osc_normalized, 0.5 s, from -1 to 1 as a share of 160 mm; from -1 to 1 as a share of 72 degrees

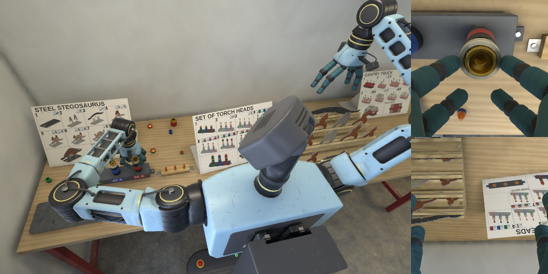R 328 -341 532, 0 0 -100, 0 100 0, 112, tips 19 -66 131, 19 66 131, -19 66 131, -19 -66 131. L 438 384 122, 0 0 -100, 1 -100 0, 35, tips 19 26 131, 19 -25 131, -19 -19 129, -19 20 129. Base. Camera -176 232 922, 65 -18 -74, -21 -98 5

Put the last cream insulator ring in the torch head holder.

[0.000, 0.000, 0.000, 0.000, 0.000, 0.000, -1.00, 0.000, 0.000, 0.000, 0.000, 0.000, 0.000, 0.000, 0.000, 0.000, 0.000, 0.000, 0.000, 0.002, -0.003, -0.042, 0.000, 0.000, 0.000, 0.65, 0.000, 0.000, 0.000, 0.000, 0.000, 0.000, 0.000, 0.000, 0.000, 0.000, 0.000, 0.000, 0.000, 0.000, 0.000]
